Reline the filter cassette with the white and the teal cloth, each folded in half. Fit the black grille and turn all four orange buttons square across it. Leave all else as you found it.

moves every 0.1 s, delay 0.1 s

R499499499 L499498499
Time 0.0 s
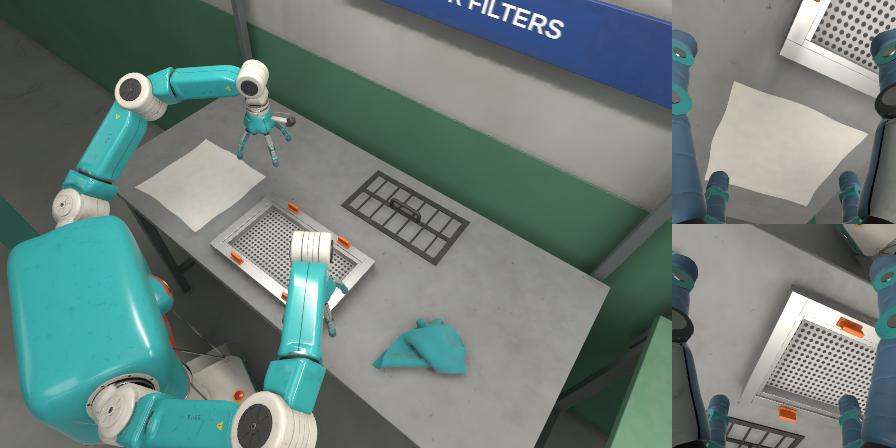C554 R491712350500600500450500586126t500427623i572500623m500572623r428500623e480666279 L453705466499600501549501413126t500573623i573500623m500427623r427500623e382664468

Li502500499r498500499
Li508500496r492500496
R499498500 L499499500i514500492r486500492
Li519500488r481500488
Li514500491r486500491
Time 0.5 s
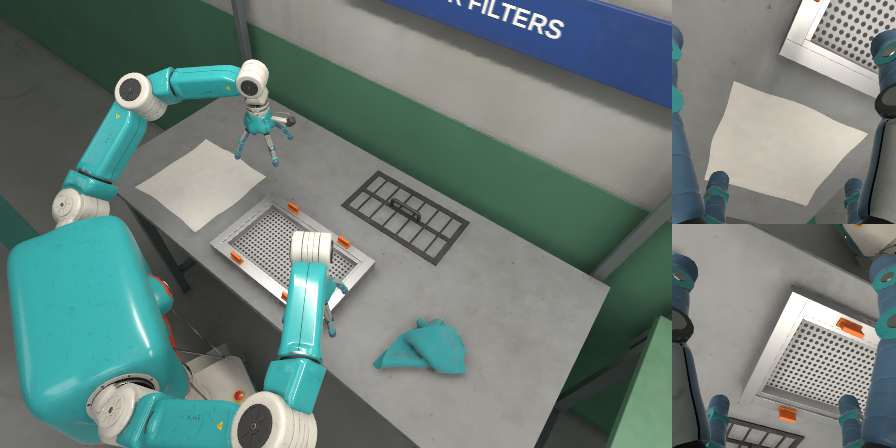C554 R491712350500600500450500586126t500427623i572500623m500572623r428500623e480666279 L453705466499600500549501413126t500573623i582500618m500427623r418500618e382664468

Li510500492r490500492
Li505500496r495500496
Li504500497r496500497
Li502500499r498500499
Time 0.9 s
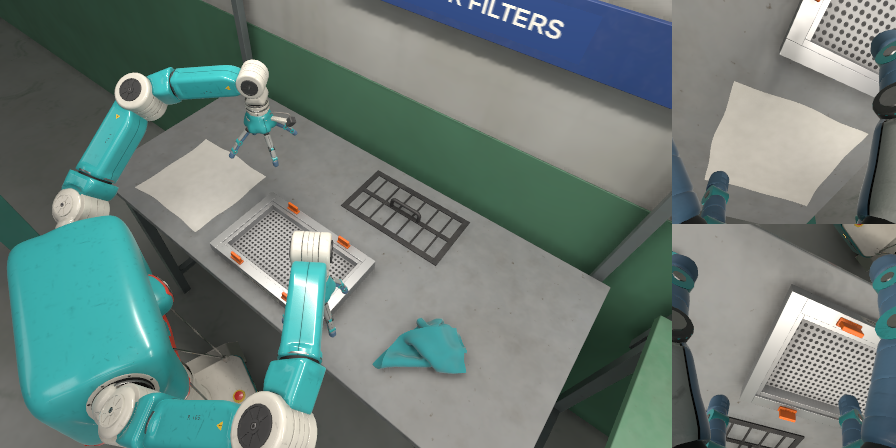C554 R491712350500600500450500586126t500427623i572500623m500572623r428500623e480666279 L453705466499600500549501413126t500573623i595500609m500427623r405500609e382664468

Ri502500499r498500499
Ri509500496r491500496
Ri512500494r488500494
Ri520500487r480500487
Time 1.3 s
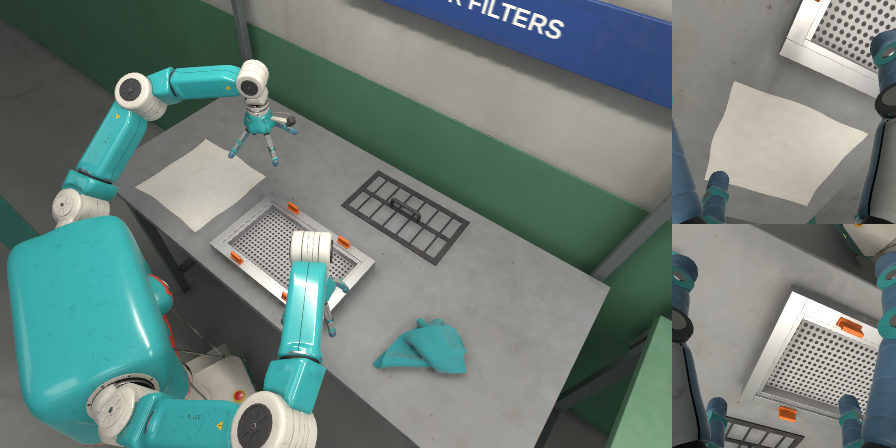C554 R491712350500600500450500586126t500427623i577500621m500572623r423500621e480666279 L453705466499600500549501413126t500573623i596500609m500427623r404500609e382664468

hold
hold
Ri506500495r494500495
hold
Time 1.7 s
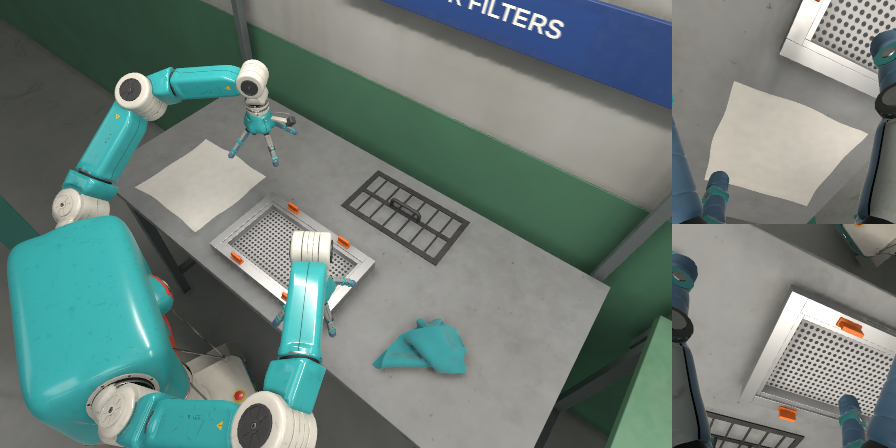C554 R491712350500600500450500586126t500427623i594500610m500572623r406500610e480666279 L453705466499600500549501413126t500573623i596500609m500427623r404500609e382664468

Ri502500499r498500499
B501500503
B502500512
B503500525
B505501538
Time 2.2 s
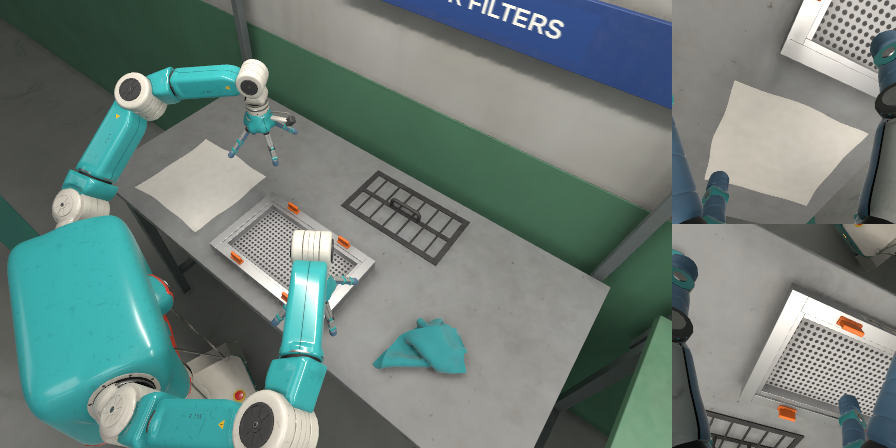C554 R492712352500600500449500586126t500427623i597500608m500572623r403500608e481666280 L453705467499600501550501413126t500573623i596500609m500427623r404500609e381664468

L498498500 B507502547
R501500502 B508504555
R501500502 L500500501 B510506562
B511508565
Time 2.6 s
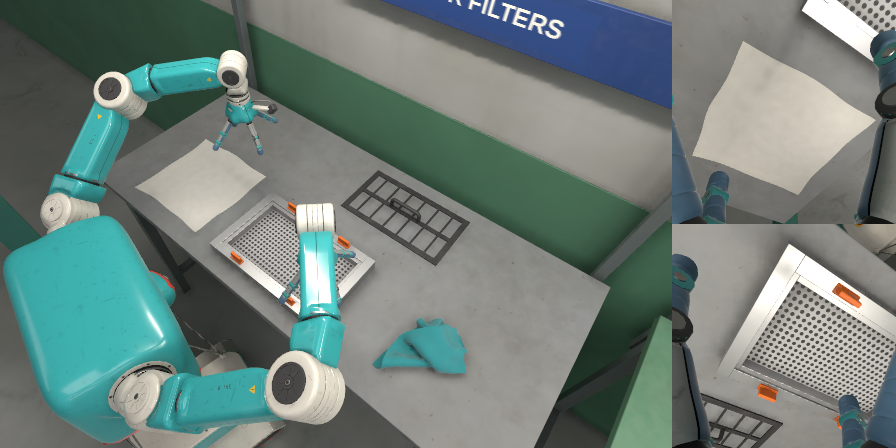C554 R493712369500600500437500578126t500427623i596500608m500572623r404500608e493666297 L437704478499600500562501422126t500573623i596500609m500427623r404500609e366664469

L499499501 B511511562
B511513560
B511516559
B511519555
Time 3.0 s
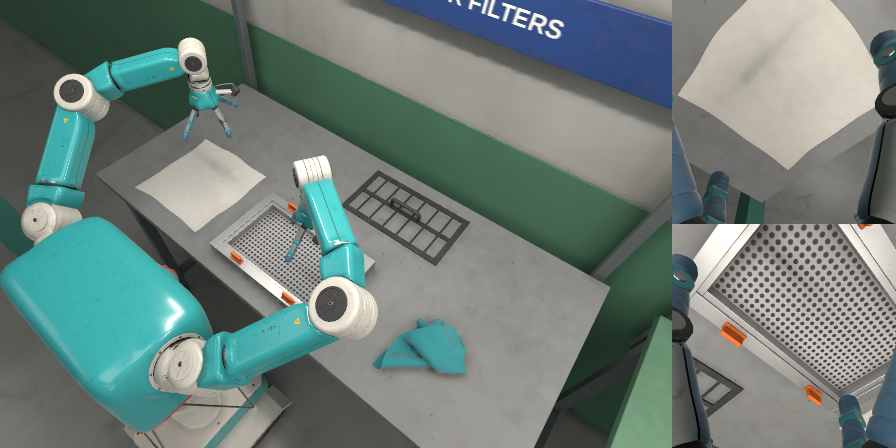C554 R489712400500600500420500560126t500427623i596500608m500572623r404500608e507666330 L409704492499600500579501439126t500573623i596500609m500427623r404500609e343664466

R499499500 B510521548
B509524540
B508527533
L500499500 B508529526
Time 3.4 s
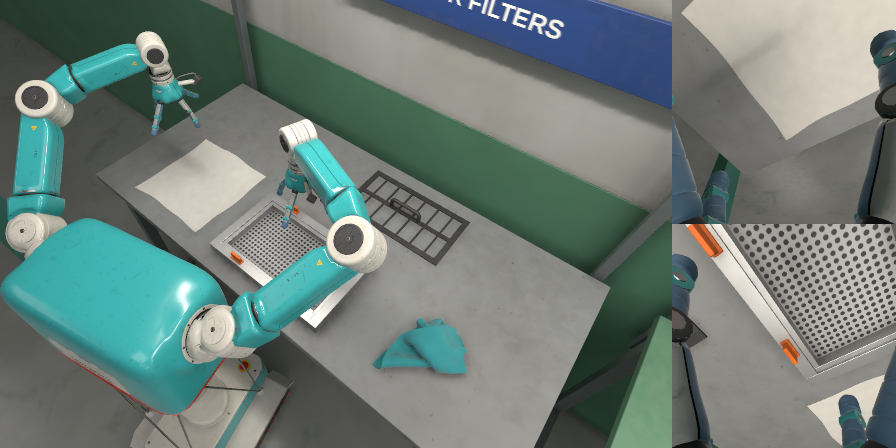C554 R481712425500600500409500542126t500427623i596500608m500572623r404500608e513666361 L383704499499600500590501457126t500573623i596500609m500427623r404500609e324664460

B507530520
B507532512
R500498497 B506532507
L499498499
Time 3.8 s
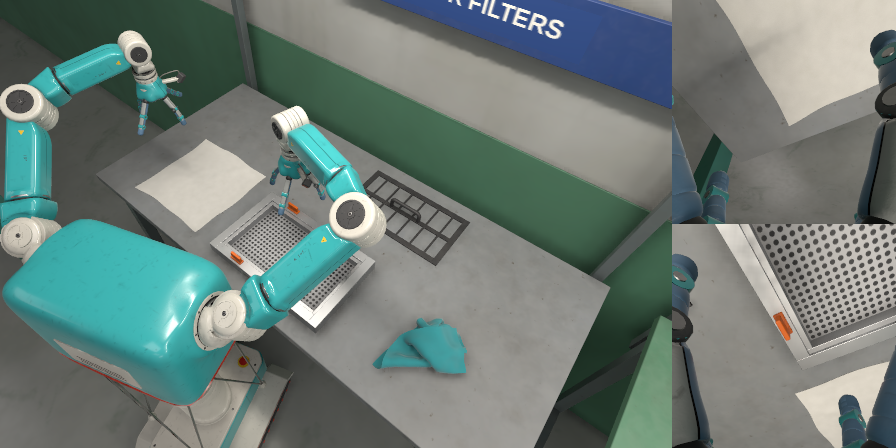C554 R476712435500600500406500535126t500427623i596500608m500572623r404500608e513666373 L373705500499600500593501464126t500573623i596500609m500427623r404500609e317664456

hold
L501498498
hold
R500499500
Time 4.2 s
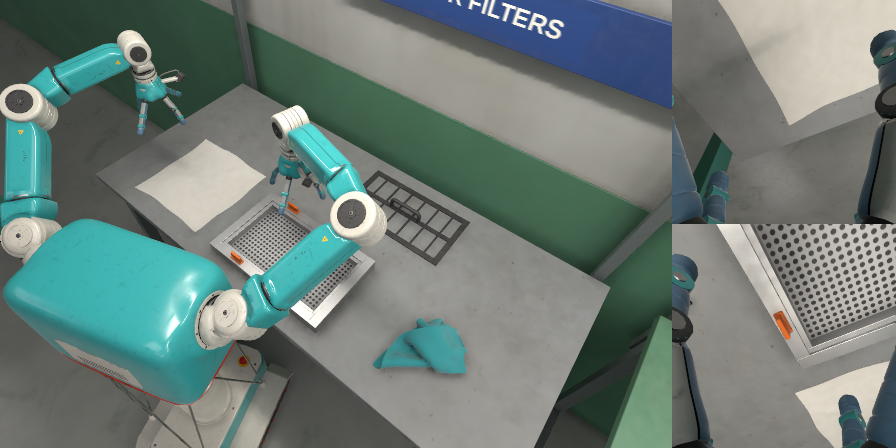C554 R476712435500600500406500535126t500427623i596500608m500572623r404500608e513666373 L374704500499600500593501464126t500573623i596500609m500427623r404500609e317664456

hold
hold
hold
R492502503500495500500t500506500m500494500 L498503500500495500500t500494500m500506500 B500500500
